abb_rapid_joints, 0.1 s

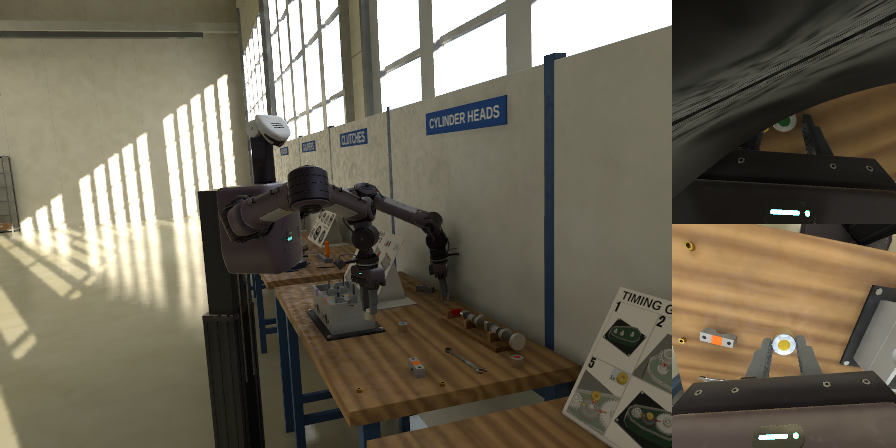R joints 112 33 -113 120 -72 10 131, 394 -108 146, 0 0 -100, -70 72 -1, 30. L joints 94 50 -124 59 -57 16 104, 582 464 32, 12 0 -99, 0 -100 0, 46. Torso joints 744. Base. Camera 663 -1427 579, -26 96 -13, 97 25 -6
T_ROB_R: MoveAbsJ [111.9,33.2,-113.1,120.2,-71.8,9.9,130.9], vmax, fine, tool0;
T_ROB_R: g_MoveTo 30.5;
T_ROB_L: MoveAbsJ [93.6,49.8,-123.7,58.9,-56.8,15.9,104.5], vmax, fine, tool0;
T_ROB_L: g_MoveTo 45.8;
Set_torso [744.1];
Set_base [0.0,0.0,0.0];

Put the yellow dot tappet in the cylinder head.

T_ROB_R: g_MoveTo 21.8;
T_ROB_L: MoveAbsJ [93.5,50.0,-123.6,59.0,-56.7,15.8,104.5], vmax, fine, tool0;
T_ROB_L: g_MoveTo 21.8;
Set_base [-0.2,0.0,0.0];
